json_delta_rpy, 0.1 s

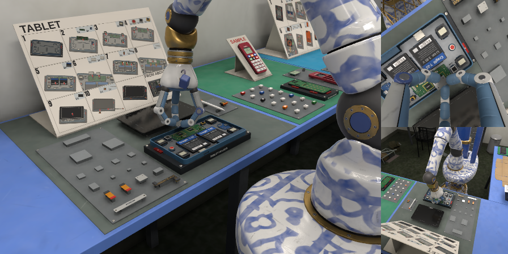R 489 7 45, -14 21 -97, 90 44 -3, 14, tips 0 -17 133, 11 6 131, -13 9 133. Base. Camera -84 497 419, 65 -61 -45, -68 -73 -1

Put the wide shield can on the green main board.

{"arm": {"position": {"x": 0.0, "y": 0.1, "z": -2.0}, "rotation": {"roll": -0.2, "pitch": -0.5, "yaw": 0.5}, "grip": 0.00}}
